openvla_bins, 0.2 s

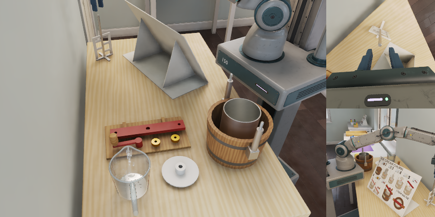R -281 -440 1211, 0 75 66, 37 -61 70, 38. Base. Camera 724, 0 -75 -66

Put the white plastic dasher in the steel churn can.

128 128 129 128 128 128 88 128 128 128
